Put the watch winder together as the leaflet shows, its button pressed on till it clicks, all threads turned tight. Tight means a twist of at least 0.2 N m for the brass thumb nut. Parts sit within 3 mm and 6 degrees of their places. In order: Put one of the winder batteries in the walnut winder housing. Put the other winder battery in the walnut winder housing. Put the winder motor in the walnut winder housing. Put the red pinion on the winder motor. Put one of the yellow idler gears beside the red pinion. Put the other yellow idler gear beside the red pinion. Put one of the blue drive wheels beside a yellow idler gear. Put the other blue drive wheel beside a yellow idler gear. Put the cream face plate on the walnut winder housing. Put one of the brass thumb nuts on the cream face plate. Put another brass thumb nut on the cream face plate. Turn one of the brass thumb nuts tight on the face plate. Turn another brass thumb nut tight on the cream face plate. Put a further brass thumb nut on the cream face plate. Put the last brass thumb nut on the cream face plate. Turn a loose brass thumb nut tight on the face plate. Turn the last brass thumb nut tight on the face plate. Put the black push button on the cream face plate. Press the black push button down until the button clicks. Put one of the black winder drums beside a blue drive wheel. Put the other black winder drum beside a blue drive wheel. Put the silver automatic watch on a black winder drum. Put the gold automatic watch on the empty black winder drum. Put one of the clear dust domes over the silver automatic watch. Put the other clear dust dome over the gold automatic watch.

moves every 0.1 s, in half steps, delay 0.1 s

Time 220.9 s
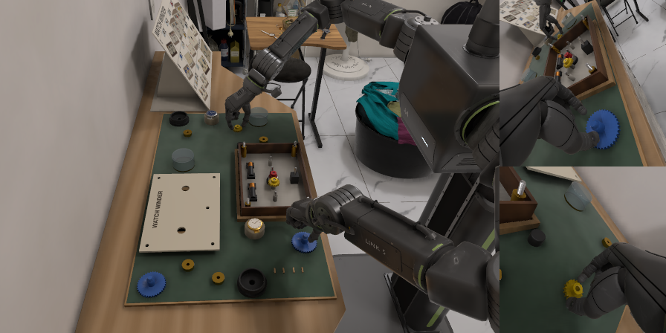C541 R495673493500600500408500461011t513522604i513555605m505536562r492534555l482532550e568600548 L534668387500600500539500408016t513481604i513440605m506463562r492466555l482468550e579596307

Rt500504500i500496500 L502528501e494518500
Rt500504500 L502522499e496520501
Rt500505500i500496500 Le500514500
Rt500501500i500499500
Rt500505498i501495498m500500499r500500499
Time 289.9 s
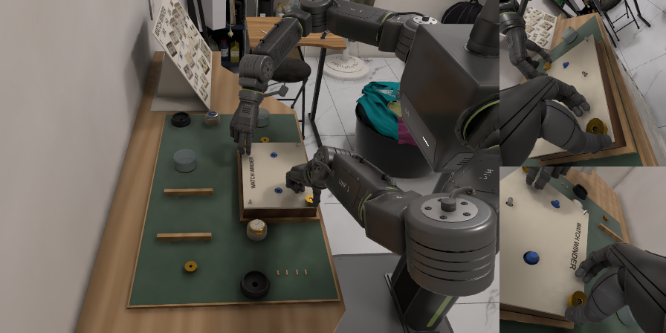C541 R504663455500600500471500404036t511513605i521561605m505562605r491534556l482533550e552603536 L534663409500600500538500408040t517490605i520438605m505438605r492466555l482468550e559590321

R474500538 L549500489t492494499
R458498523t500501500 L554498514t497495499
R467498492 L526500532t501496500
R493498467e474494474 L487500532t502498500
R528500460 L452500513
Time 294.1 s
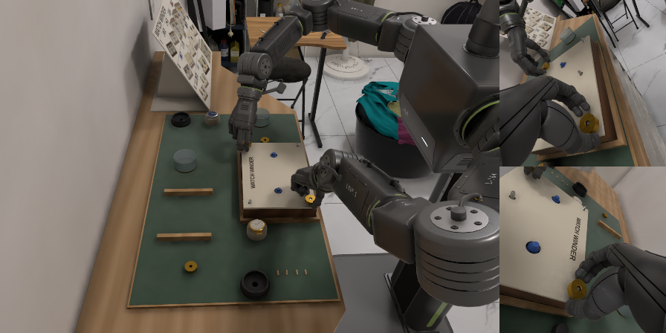C541 R502663459500600500470500404033t513517604i521561605m505562605r491534556l482533550e553602537 L538663408500600500538500408033t512483605i520438605m505438605r492466555l482468550e561591319

R502498501500504500500t500505500i499496500 L502498499500504500500m500505500
R502498501500506500500m500496500 L502498499500506500500t500495500i500505500e496486505
R502498501500506500500t500504500i500496500m500496500 Lt501500500i500505500m500505500
R502498501500506500500t500504500i500497500m500496500 L502498501500506500500t500501500i500505500m500505500
R502498501500508500500t500504500i500497500m500496500 L502500501500508500500i500505500m500505500
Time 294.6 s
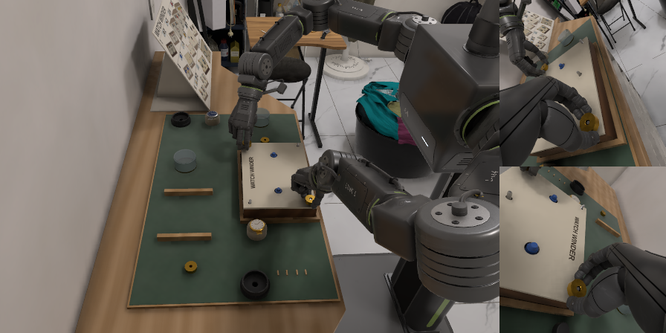C541 R502663459500600500467500406022t513522605i520556605m505556605r491534556l482533550e553602537 L538663408500600500535500406023t513481605i520446606m505445605r492466555l482468550e561589319

R502498499500516500500t500499500i500501500m500496500 L502500501500516500500i500506500m500505500e497498503
R502498499500524500500t500501500i500501500m501500500 L502500501500524500500i500500499m500505500e498504499
R502498499500532500500t501509497i500497499m500497498r500500499l501500499 L502500499500532500500t500493499i500503499m500501499
R502498501499534502500t501516495i499493498m500495497r500500497l501500498 L502498499502534501500t501485497i499506498m500504498r500499498l500499499
R502498499499536502500t501509498i500496500m500497499e501490502 L502498499502536501500t502481494i498509497m500506496r500500497l501500498
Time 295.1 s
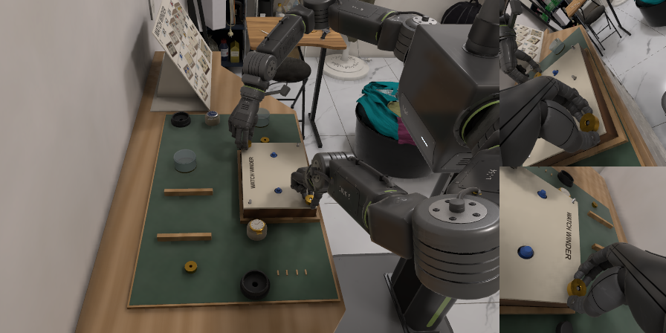C541 R502663459500600500451500413018t512524604i520555605m505554604r492534554l482533550e554601538 L538663408500600500518500402019t513479605i520447606m505448605r492466555l482467549e560589320

R502498499499536502500t502510497i499496499m500496499l501500498 L504498501502536501500t501486496m500505497l501500498
R502498499500536500500t503512497i499495499m500495499r500500498l501500498 L504498501500536500500t501486496i499510497m500506497r500500498l501500498
R502498499500536500500t504514496m499494498r500500498 L504498501500536500500m500506498r500500498l500500498
R502498499500536500500t504516495i499494498r500500498l500500498 L504498501500536500500t499485496r500500498l500500498
R502498499500536500500t504517495i499493498m500494497r500500498l500500498 L504498499500536500500t499483495i498511497m500506498r500500498l500500498
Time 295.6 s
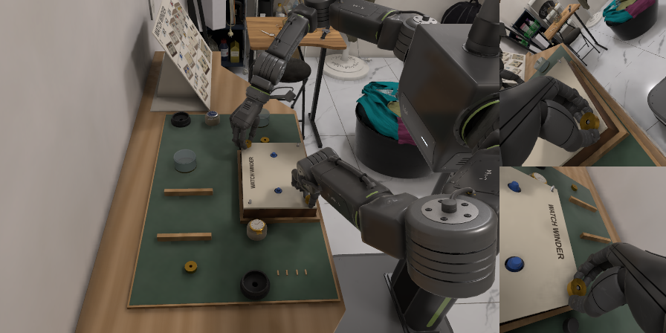C541 R502663459500600500431500428018t512524604i520555605m505553605r492534551l483533547e555600539 L538663408501600500493500400017t514478604i521448606m505450604r492466551l483467546e559591321

R502498499500528500500t504519494i499492498m500493497r500500498 L504498499500530500500t499481494i498512496m500506497r500500498
R502498499500522500500r500500498l500500498 L504498499499522502500t499480494m500507497r500500498l500499498
R502498499500516500500r500501498l500501498 L504498499499516502500r500499498
R502498499500514500500 L504498499500514500500
R502498499500512500500 L502498499500512500500
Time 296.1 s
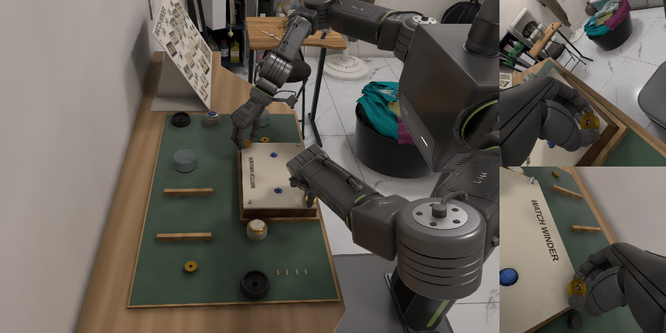C541 R502663459500600500420500440017t512525604i520555605m505553604r492534548l482534544e554601538 L538663408500600500476500403016t514478604i521448606m505451604r492466548l482466544e557593322

R501498498500512500500 L502498499500512500500
R501498498500512500500t505518494r500501499l500501499 L502498499500512500500t498480494r499499499l500499499e494502505
R502498499500512500500e493496494 L504498499500512500500
R502498499502512501500 L505500497500512500500
R502498499502512501500 L505498497500512500500
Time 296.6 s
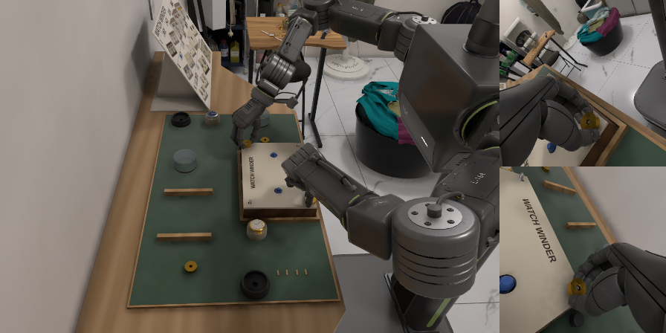C541 R502663459500600500415500447017t512524604i520555605m505553604r492535547l482535543e554601538 L538663408501600500468501405016t514478605i521448606m505451604r491465547l482465543e556594323

R502498499500512500500 L503498497499512502500
R501498498499512502500 L502498499499512502500
R503498497500512500500 L502500499500512500500
R503498497500512500500 L503500497500512500500
R501498498500512500500 L503500497500514500500
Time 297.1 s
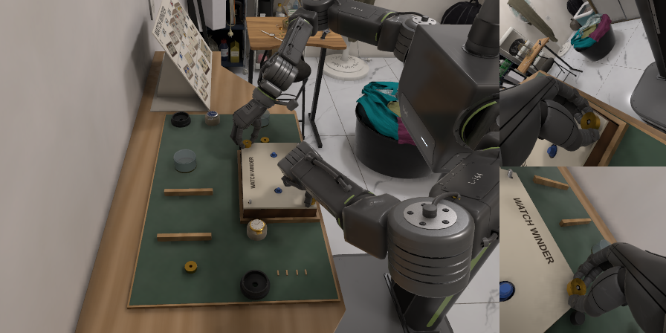C541 R502663459500600500411500455017t512524604i520554605m505553604r492535547l482535543e553602537 L538663408500600501460501408016t514478605i521447606m505451604r491465547l482465543e555595324

R501498498500512500500 L505498497500514500500t497481494i497513496m500505498r500499500
R501498498502512501500 L505498497500512500500
R503498497502512501500 L503498497499512502500
R502498499500512500500t506519494m500494498r499501499 L502500499499512502500e490498512
R502498499500512500500 L502500499498512501500
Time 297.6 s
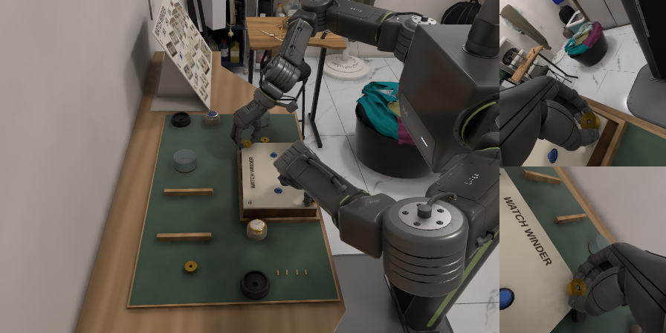C541 R502663459500600500407500463017t512524604i520554605m505553604r492536547l482535543e552602536 L538663408500600501452501412016t514477605i519447606m505451605r491464547l482465543e554596325

R501498498500512500500 L503500497498512499500
R501498496500512500500 L503500497500514500500
R501498498500512500500 L503500497500514500500
R501498498500512500500 L503500497500512500500t496481494i499514495
R502498499500498500500 L502500499500498500500
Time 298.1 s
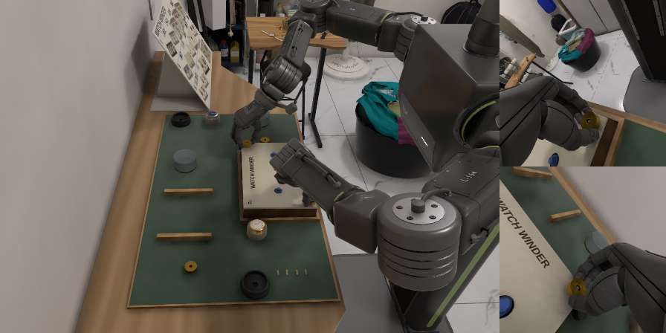C541 R502663459500600500404500471017t512524604i520554605m505553605r491536547l482535543e552603535 L538663408500600501445501417016t514477605i519447606m505451605r491464547l482465543e553596327

Rt507519493i498492497
hold
hold
hold
R501498496500512500500 L503498497499510502500
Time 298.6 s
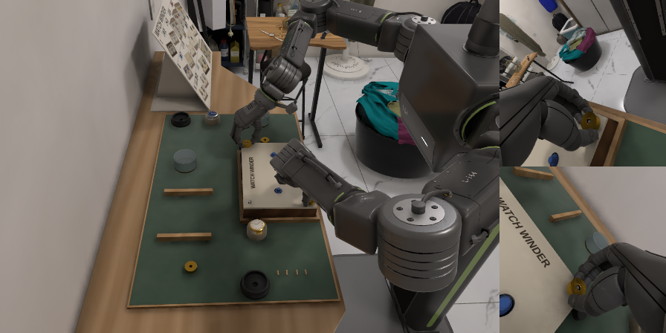C541 R502663459500600500405500468017t513525604i519555605m505553605r491536547l482535543e552603536 L538663409500600501447501415016t513478605i520447606m505451605r491464547l482465543e553596326

R499498496499522502500 L504498495499522502500
R499498496501530502500 L504498495498530499500
R501498496502534501500 L504498495498534499500
R501498496500536500500 L504498495500534500500
R501498496500536500500e478492475 L504498495500534500500e483500522
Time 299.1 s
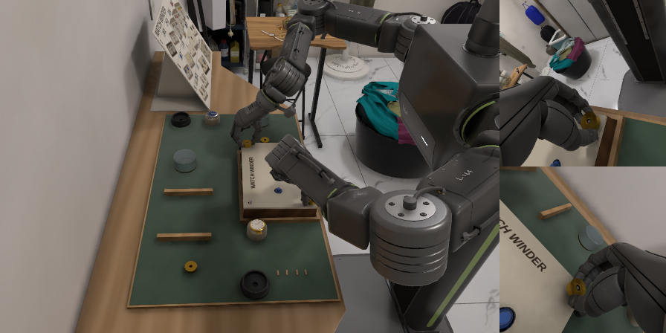C541 R502663459500600500401500487017t512524604i519554605m505553605r491536547l482535543e549604533 L538663408500600500433500426016t513477605i520446606m505451605r491464547l482465543e551597329

R501498496500536500500e475478472 L504498495500534500500
R501496496502536501500e473468471 L504498495500534500500
R501496496502536501500e472470467 L504498495500534500500
R501498496502536501500t509519494e475472466 L504498495500534500500t496482494i498516494m500504498
R501498496500536500500e475470464 L504498495500536500500
